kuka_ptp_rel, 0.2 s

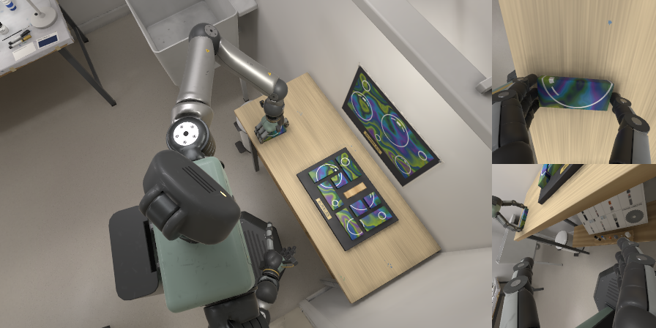R joints -47 16 -10 122 -37 -17 132, 240 -17 -2, 44 72 -53, 33 -68 -65, 126, tips 0 -75 145, 23 74 147, 0 74 147, -23 74 147. L joints 91 76 -126 116 -60 -17 -45, 349 424 21, -1 6 -100, 99 16 0, 112, tips 0 66 146, 23 -63 147, 0 -63 147, -23 -63 147. Torso joints 838. Base. Camera 184 -127 1221, 1 34 -94, 96 -27 -9

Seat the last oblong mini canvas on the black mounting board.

L: PTP_REL {A1 0.07, A2 0.06, A3 0.03, A4 0.06, A5 -0.10, A6 0.02, A7 0.02}
L: GRIP(93.7)
L: SET_thumb({thumb_x 0.0, thumb_y -14.7, thumb_z 0.8})
L: SET_index({index_x 0.0, index_y 8.2, index_z 0.7})
L: SET_middle({middle_x 0.0, middle_y 7.8, middle_z 0.6})
L: SET_ring({ring_x 0.0, ring_y 7.8, ring_z 0.6})
